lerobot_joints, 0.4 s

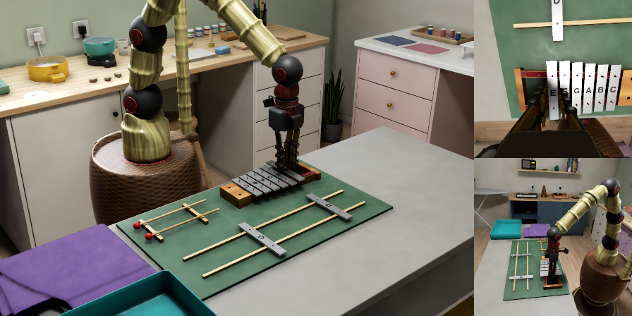R joints -20 11 13 106 1 51 20, 518 185 60, 0 1 -100, 0 -100 -1, 21. Torso joints 30. Base. Camera 1610 -793 789, -72 54 -44, 60 80 -1
{"j1.pos": -20.4, "j2.pos": 11.1, "j3.pos": 12.5, "j4.pos": 105.6, "j5.pos": 0.6, "j6.pos": 50.6, "j7.pos": 20.0, "grip.pos": 16, "t1.pos": 30.4, "forward.pos": 0.0, "left.pos": 0.0, "turn_left.pos": 0.0}

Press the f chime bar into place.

{"j1.pos": -20.4, "j2.pos": 11.2, "j3.pos": 12.6, "j4.pos": 105.5, "j5.pos": 0.6, "j6.pos": 50.6, "j7.pos": 20.0, "grip.pos": 27, "t1.pos": 30.4, "forward.pos": 0.0, "left.pos": 0.1, "turn_left.pos": 0.0}
